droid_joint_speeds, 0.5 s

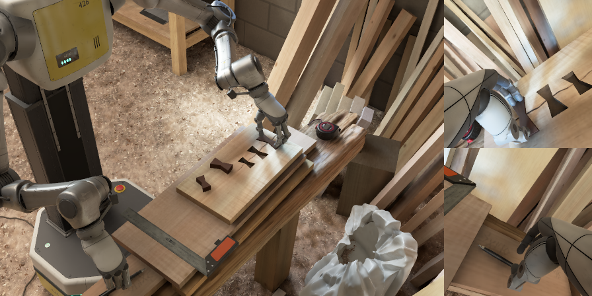R joints 7 20 -13 113 2 -82 33, 569 -324 805, 0 0 -100, 97 -24 0, 11, tips 17 32 122, 18 70 124, 7 47 80, -11 43 71. L joints 17 56 -39 118 23 -66 56, 582 321 838, 1 -1 -100, -100 1 -1, 50, tips 13 -17 134, 26 -83 135, 7 -84 135, -11 -43 71. Torso joints 753. Base. Camera 1196 -716 1893, -45 58 -68, 79 62 1

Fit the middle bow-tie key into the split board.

[0.00, 0.00, 0.00, 0.01, 0.00, -0.01, 0.00, 0.90, 0.000, 0.000, 0.000, 0.000, 0.000, 0.000, 0.000, 0.000, 0.000, 0.000, 0.000, 0.000, 0.11, -0.08, -0.05, 0.22, -0.06, -0.35, 0.20, 0.30, -0.004, 0.020, 0.000, 0.000, -0.023, 0.000, 0.000, -0.023, 0.000, 0.000, 0.000, 0.000, -0.002, 0.000, 0.000, 0.000]
